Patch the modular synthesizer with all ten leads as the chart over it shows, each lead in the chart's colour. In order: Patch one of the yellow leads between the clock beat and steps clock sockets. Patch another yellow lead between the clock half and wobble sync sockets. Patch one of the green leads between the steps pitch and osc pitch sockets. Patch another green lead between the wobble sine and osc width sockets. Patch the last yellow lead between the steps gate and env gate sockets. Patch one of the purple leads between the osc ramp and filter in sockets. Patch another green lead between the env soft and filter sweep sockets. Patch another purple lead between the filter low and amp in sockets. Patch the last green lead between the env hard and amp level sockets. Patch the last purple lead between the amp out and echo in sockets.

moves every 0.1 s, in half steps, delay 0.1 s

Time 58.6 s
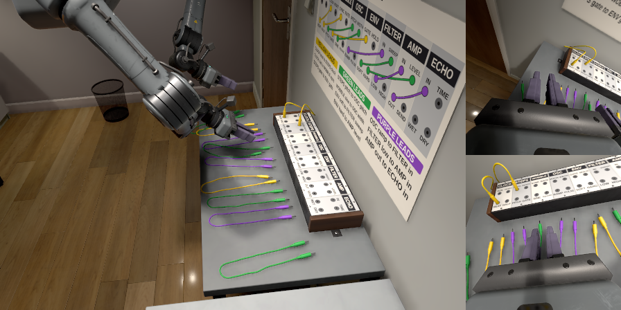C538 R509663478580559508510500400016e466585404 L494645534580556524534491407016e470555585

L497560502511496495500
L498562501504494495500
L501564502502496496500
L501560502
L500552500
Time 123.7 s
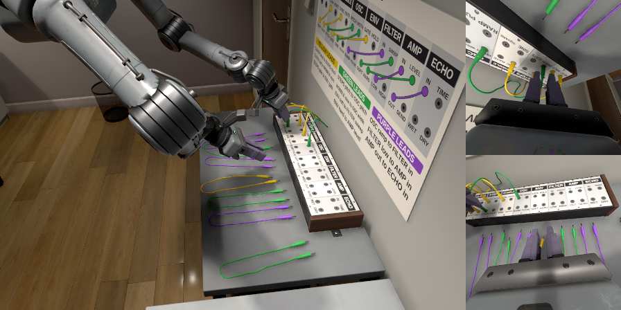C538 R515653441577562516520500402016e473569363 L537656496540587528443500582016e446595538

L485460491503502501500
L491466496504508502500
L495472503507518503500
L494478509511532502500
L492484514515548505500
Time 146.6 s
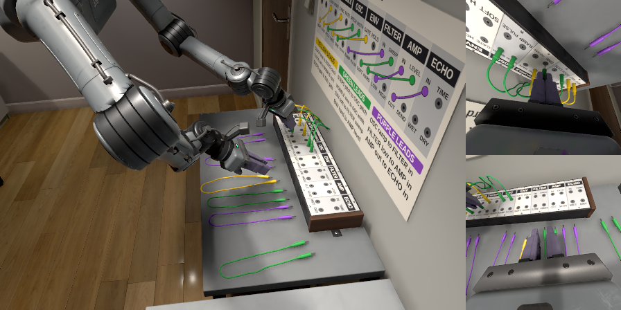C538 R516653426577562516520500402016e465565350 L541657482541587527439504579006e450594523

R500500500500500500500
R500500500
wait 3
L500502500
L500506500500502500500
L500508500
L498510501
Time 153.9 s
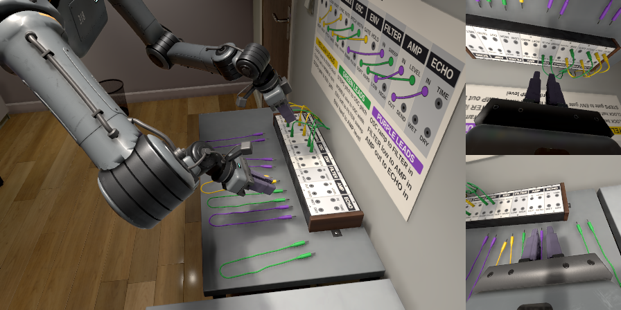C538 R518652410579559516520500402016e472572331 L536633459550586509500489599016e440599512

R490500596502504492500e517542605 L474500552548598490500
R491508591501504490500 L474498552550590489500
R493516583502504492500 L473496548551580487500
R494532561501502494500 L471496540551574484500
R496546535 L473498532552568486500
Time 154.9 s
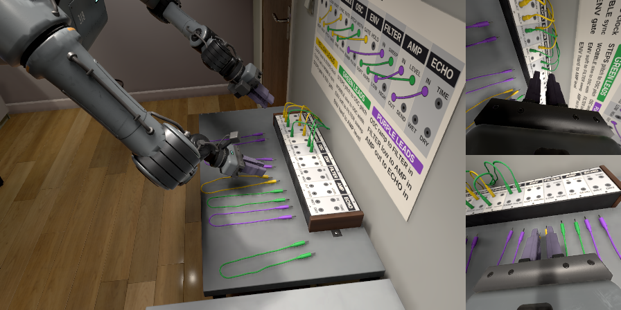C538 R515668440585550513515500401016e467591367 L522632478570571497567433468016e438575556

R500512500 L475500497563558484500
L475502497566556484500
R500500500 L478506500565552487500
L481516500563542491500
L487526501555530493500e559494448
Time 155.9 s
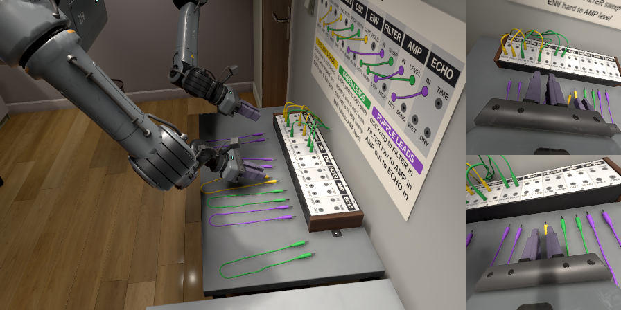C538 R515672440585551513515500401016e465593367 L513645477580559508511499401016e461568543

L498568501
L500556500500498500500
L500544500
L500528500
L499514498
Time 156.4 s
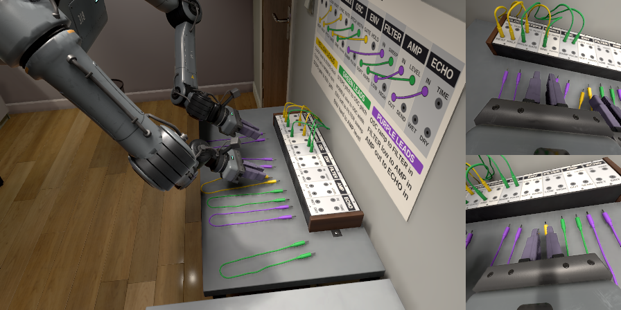C538 R515672440585551513515500401016e465593367 L513663478580559511514500401016e456579537

hold
L500500500
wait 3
R503500498
R506502498500498500500
R512508497
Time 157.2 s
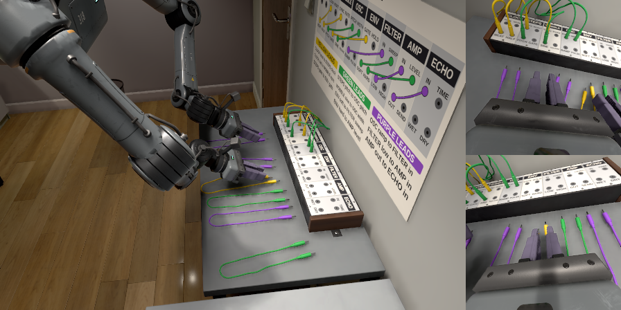C538 R515672440585551513515500401016e465593367 L513664478580559511514500401016e456579537

R514516496500498500500
R512522497500496500500
R508522497
R503518498
R500514500
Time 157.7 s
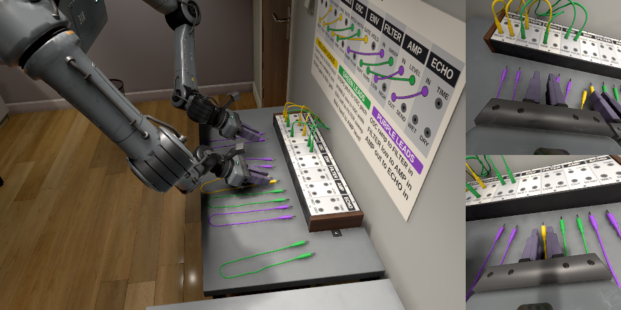C538 R519676439585550515518500402016e464593367 L513664478580559511514500401016e456579537

hold
hold
R500502500500500500484
hold
hold
hold
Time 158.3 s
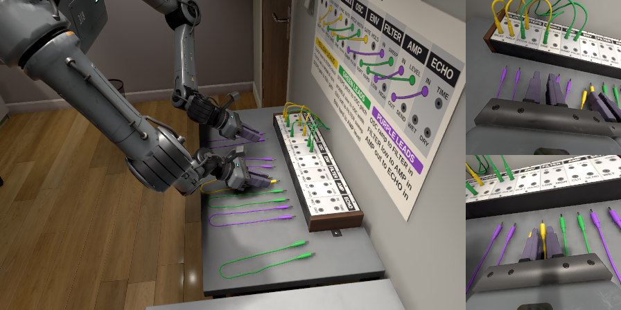C538 R518678439585550516518500402011e463594368 L513664478580559511514500401016e456579537

hold
hold
hold
hold
R501492497
R501480497
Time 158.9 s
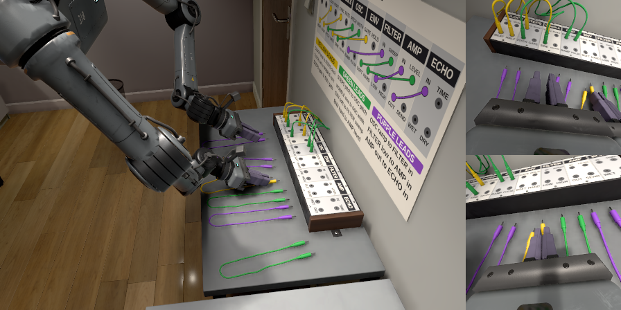C538 R518678439585550515518500402005e463594368 L513664478580559511514500401016e456579537

R500460493499500503500
R495446484500500507500
R486442464497500514500
R478446447497500521500
R475462438496500524500
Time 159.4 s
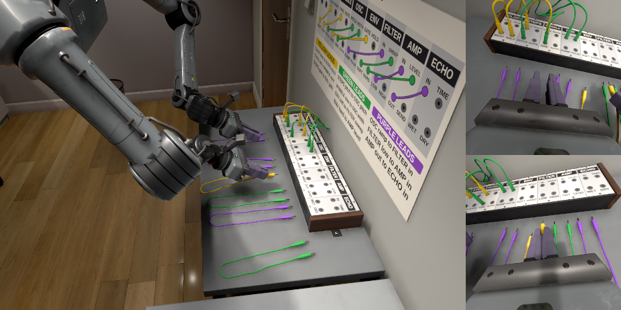C538 R515664432579560514518500402005e470586352 L513664478580559511514500401016e456579537

R473478435496500527500 L499500498
R472492437496500527500 L497500492
R474500441496500524500 L498500478501500497500
R482504457496500517500 L496500453500500496500
R489502476498500508500 L494500431501502494500
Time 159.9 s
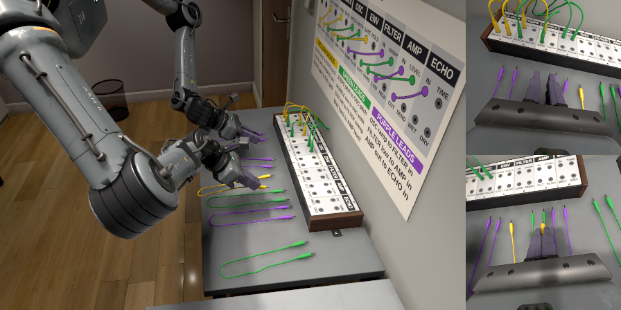C538 R509661416565575512518500402005e464580332 L513664474581558511514500401016e456580534

R496500490500500504500 L493502419502502492500
R499500498 L492508413502500492500
L492518413500500493500
L493524422500502493500
L494526447
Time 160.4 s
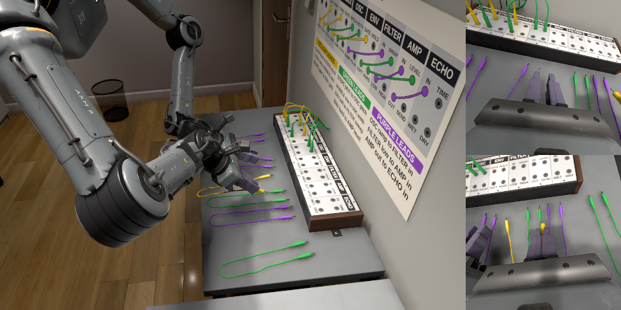C538 R508661415563577512518500402005e462579329 L511667449585551510512500401016e458589508

L496526472501500497500
L499520491
L498512497
L500506500
hold
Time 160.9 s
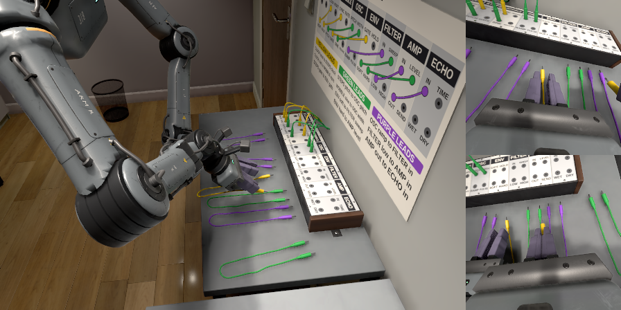C538 R508661415563577512518500402005e462579329 L510672445586550511512500401016e455592502

hold
hold
L504500500500496500500
L509502499500492500500
L513506499500488500500
L514512500500486500500
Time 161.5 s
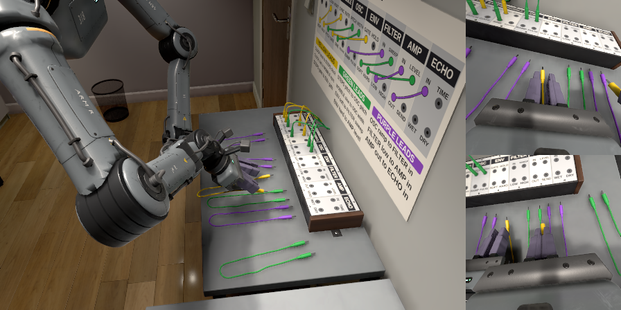C538 R508661415563577512518500402005e462579329 L512672445585550514516500401016e454593500

L513518499500486500500
L510522501500488500500
L504520500
L501516502500498500500
hold
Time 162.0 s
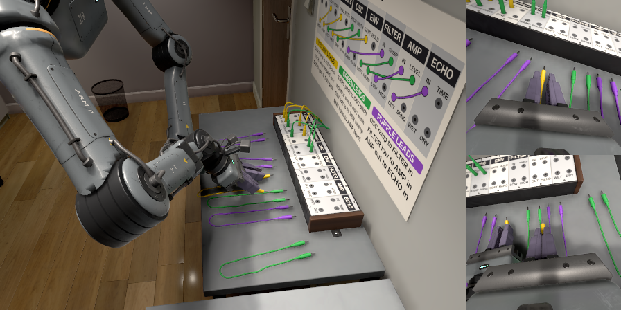C538 R508661415563577512518500402005e462579329 L514677445584550522526500403016e449596494

hold
L500500500500500500484
hold
hold
hold
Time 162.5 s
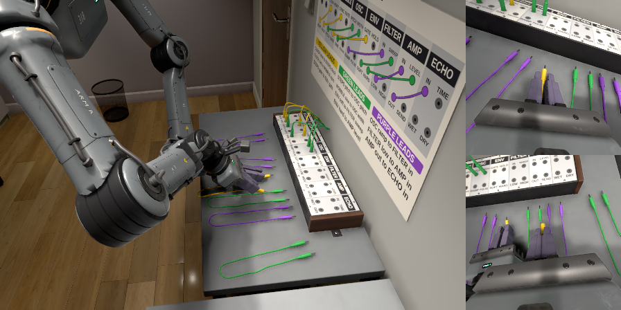C538 R508661415563577512518500402005e462579329 L514678445584550523526500403006e449596494

hold
hold
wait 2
R500496500 L500494500
R500492500 L500482500499502503500
R502480499499496498500 L502458499499508506500
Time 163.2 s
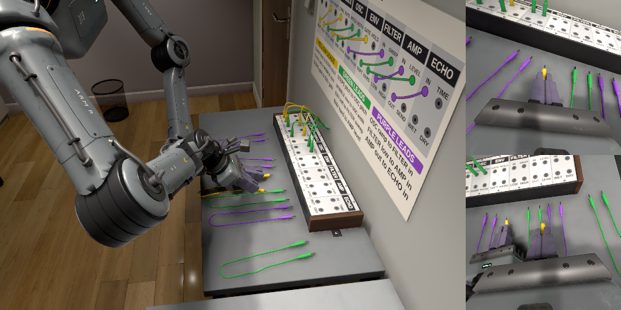C538 R508660415563577512518501402005e462579328 L514677445584550522526500403005e449596494

R502468496500494496500 L501434502498514508500
R502460496501492494500 L500422504498520511500
R503456493501488494500 L499418503498526515500
R501456494503486493500 L499416503499530517500
R503458493503488493500 L498418501499530517500
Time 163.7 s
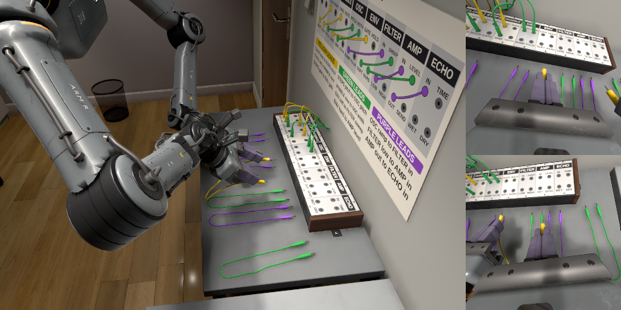C538 R509650413565574517526500403005e463574324 L514657446580560506508500400005e460586513

R503466493503490493500 L497432502499528517500
R501476494501490494500 L497450502500526514500
R500488496500492496500 L498472504500518507500
R501494497501496497500 L499490503500510504500
hold
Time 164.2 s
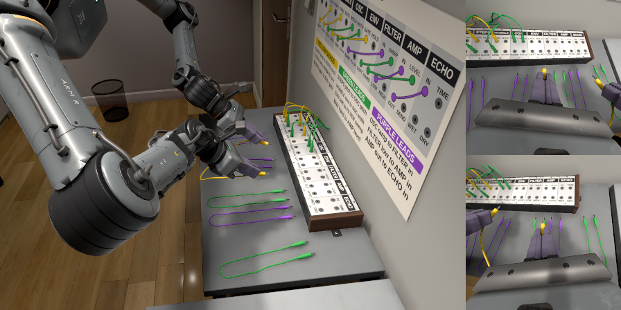C538 R509643412567570525535500406005e462568318 L513643447571570490485500401005e452582536

R500500500 L500500500
hold
hold
hold
B500502500
B500510500
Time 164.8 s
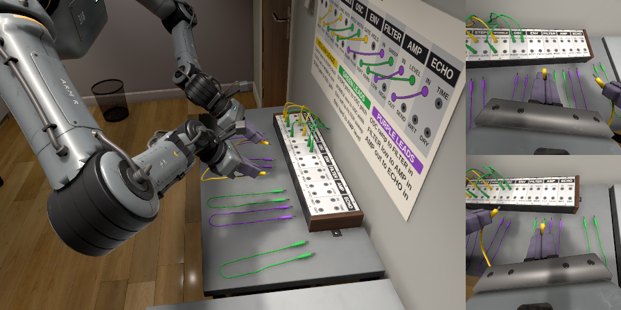C538 R509643412567570525535500406005e462568318 L513643447571570489485500401005e452583536

B500524500
B499535500
B499536500
B499525501
hold
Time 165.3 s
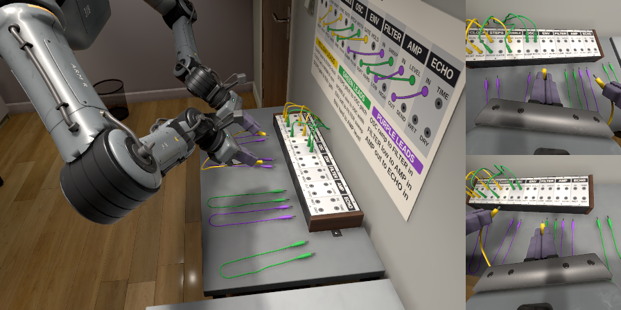C538 R507643426567570525535500406005e460568331 L512643460571570490485500401005e450583549

hold
hold
hold
hold
hold
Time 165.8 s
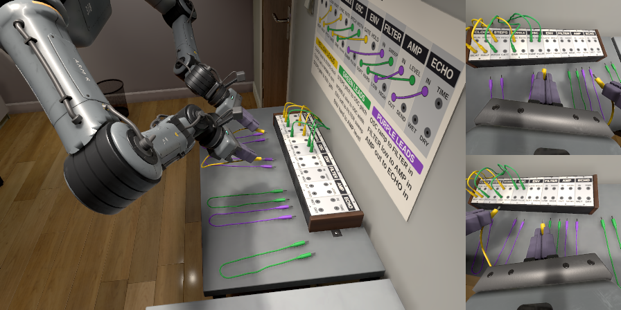C538 R507643427567570525535500406005e460568333 L511643462571570490485500401005e450583551

hold
hold
R500496500 L499496503
R500492500 L499488506
R503486501504500502500 L500476512498500497500
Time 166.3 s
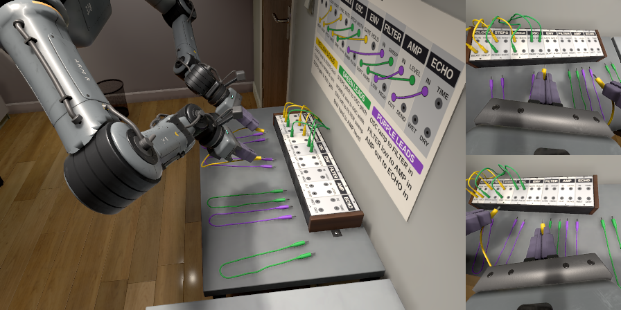C538 R507643427567570525535500406005e460568333 L511643462571570489485500401005e450583552

R504480502506502506500 L502466518497498495500
R507478503511504510500 L503460524493492493500
R509480504517506513500 L505458530487488491500
R514488503525512517500 L510460538477480491500
R519496504530518521500 L515466545467472493500
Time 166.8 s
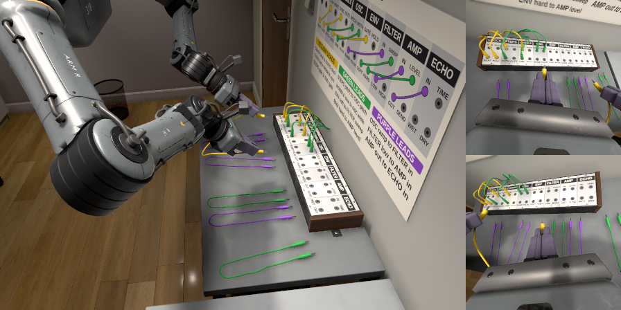C538 R509638428561573531528517406005e458564329 L512631470577563489495489401005e451576559

R527500504534524523500 L519480549459466495500
R531500504537532524500 L524492553454462498500
R535500504537538524500 L530498554451458501500
R539500506538544526500 L534498557447456503500
R544500505538548526500 L538500556446456504500
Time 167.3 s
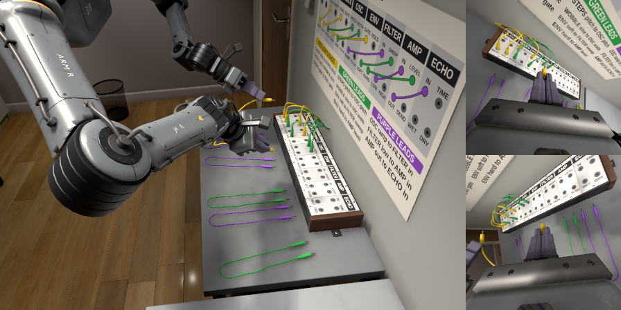C538 R519638430555574538491551415005e459565329 L519629485581558492530448420005e439577567

R544500505538548526500 L538500556446456504500
R543500504538550526500 L538500556446454504500
R544500505538550526500 L538500556446454504500
R544500505535550525500e511516521 L540500555446456504500
R543500508535550525500 L539500558444456502500
